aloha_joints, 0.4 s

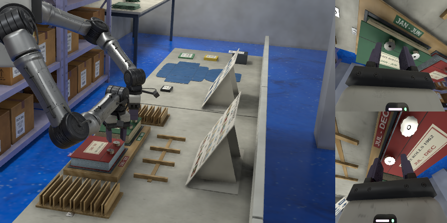R joints 26 24 -56 106 35 -100 137, 398 -94 108, 0 0 -100, -98 -20 0, 45. L joints 69 32 -106 89 71 -64 -122, 502 161 107, 0 0 -100, -10 -99 0, 45. Torso joints 499. Base. Camera 180 -1899 862, 21 92 -33, 98 -20 6
[1.210, 0.558, -1.845, 1.557, 1.238, -1.119, -2.125, 0.48, 0.456, 0.416, -0.973, 1.852, 0.615, -1.747, 2.390, 0.48, 0.499, 0.000, 0.000, 0.000]

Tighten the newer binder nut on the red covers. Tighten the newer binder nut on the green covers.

[1.183, 0.500, -1.813, 1.582, 1.201, -1.167, -1.757, 0.48, 0.463, 0.539, -1.017, 1.931, 0.677, -1.692, 2.138, 0.48, 0.499, 0.000, 0.000, 0.000]
